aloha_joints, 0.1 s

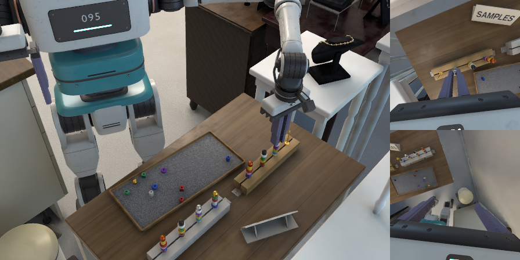R joints 142 36 -114 89 -50 100 -132, 425 -200 384, 0 0 -100, 0 -100 0, 128. L joints 104 71 -111 94 -86 81 38, 451 436 97, 0 0 -100, 28 -96 0, 12. Torso joints 393. Camera 1153 -36 966, -66 21 -72, 30 95 0
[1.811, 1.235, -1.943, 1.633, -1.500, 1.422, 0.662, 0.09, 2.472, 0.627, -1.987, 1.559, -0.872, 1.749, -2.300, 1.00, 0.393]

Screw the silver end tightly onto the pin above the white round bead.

[1.794, 1.233, -1.924, 1.630, -1.504, 1.426, 0.191, 0.06, 2.470, 0.628, -1.987, 1.561, -0.873, 1.747, -2.300, 1.00, 0.393]
